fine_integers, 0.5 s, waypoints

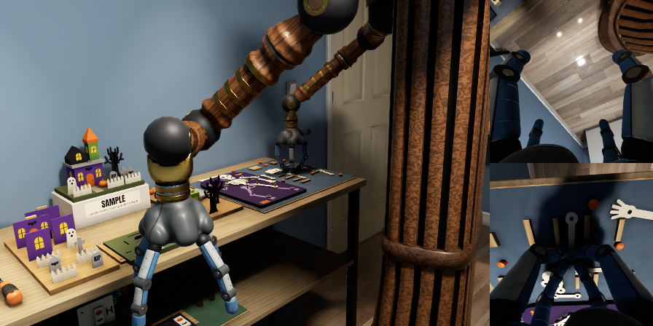R 554 -518 29, 0 0 -100, -44 90 0, 24, tips 0 -22 179, 22 0 179, 0 22 179, -22 0 179. L 217 618 127, 0 0 -100, 0 -100 0, 195, tips 0 110 179, 110 0 179, 0 -110 179, -110 0 179. Base. Camera -286 1164 559, 52 -81 -26, -85 -53 -4
55350,-51836,2908,7160,-30582,-66,2446,0,-2176,17925,2223,-8,17891,-10,2230,17883,-2234,-29,17906,21739,61754,12699,31416,-11,-47,19540,0,10974,17884,10974,0,17884,4,-10978,17882,-10978,3,17882,0,0,0

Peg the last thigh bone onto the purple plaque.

55336,-51881,2704,7148,-30609,-30,1987,0,-1776,17925,1923,-8,17891,-10,1930,17884,-1933,-29,17906,21708,61747,12734,31415,-8,-35,19540,0,10974,17884,10974,0,17884,4,-10978,17882,-10978,3,17882,6,23,3
